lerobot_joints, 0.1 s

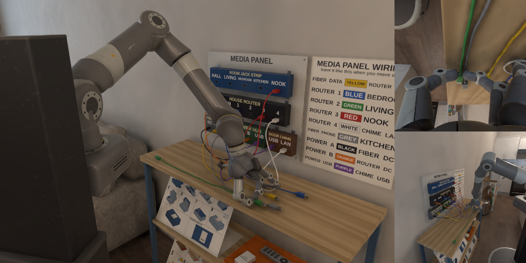R joints 8 62 -43 113 -110 -23 123, 364 -426 13, -12 -32 -94, 87 -48 6, 8, tips 0 -16 159, 30 115 165, 0 15 160, -30 112 167. Torso joints 807. Base. Camera -561 -465 582, 92 23 -33, 23 -97 -3
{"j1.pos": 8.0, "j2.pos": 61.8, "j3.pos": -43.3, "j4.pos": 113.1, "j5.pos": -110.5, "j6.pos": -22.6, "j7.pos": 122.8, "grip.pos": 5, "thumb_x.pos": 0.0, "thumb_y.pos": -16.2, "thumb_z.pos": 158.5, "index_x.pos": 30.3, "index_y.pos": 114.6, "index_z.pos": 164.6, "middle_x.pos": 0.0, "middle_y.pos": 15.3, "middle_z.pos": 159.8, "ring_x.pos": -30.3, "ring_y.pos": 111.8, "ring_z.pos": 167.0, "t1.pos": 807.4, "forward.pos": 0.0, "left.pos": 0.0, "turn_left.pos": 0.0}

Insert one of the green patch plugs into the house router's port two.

{"j1.pos": 6.7, "j2.pos": 61.2, "j3.pos": -45.2, "j4.pos": 113.6, "j5.pos": -111.4, "j6.pos": -24.4, "j7.pos": 124.2, "grip.pos": 0, "thumb_x.pos": 0.0, "thumb_y.pos": -1.7, "thumb_z.pos": 149.5, "index_x.pos": 30.3, "index_y.pos": 106.7, "index_z.pos": 169.5, "middle_x.pos": 0.0, "middle_y.pos": -7.6, "middle_z.pos": 146.1, "ring_x.pos": -30.3, "ring_y.pos": 103.7, "ring_z.pos": 171.9, "t1.pos": 807.4, "forward.pos": 0.0, "left.pos": 0.0, "turn_left.pos": 0.0}
